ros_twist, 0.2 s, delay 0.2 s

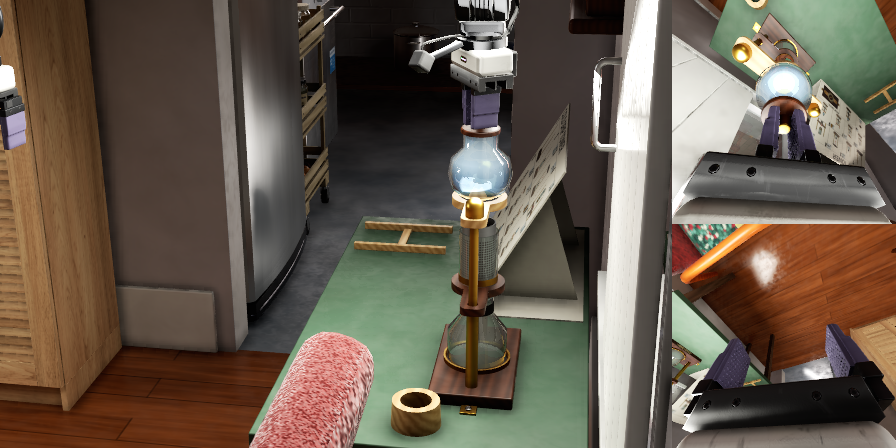R 537 12 379, 0 0 -100, 0 -100 0, 94. L 273 690 405, 0 0 -100, -71 -70 0, 14. Base. Camera 1733 1199 845, -83 -42 -36, -44 90 -3

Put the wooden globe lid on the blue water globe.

right_twist: {linear: {x: 0.000, y: 0.000, z: 0.000}, angular: {x: 0.00, y: 0.00, z: 0.00}}
right_gripper: {position: 0.094}
left_twist: {linear: {x: 0.000, y: 0.000, z: 0.000}, angular: {x: 0.00, y: 0.00, z: 0.00}}
left_gripper: {position: 0.040}
cmd_vel: {linear: {x: 0.000, y: 0.000}, angular: {z: 0.00}}
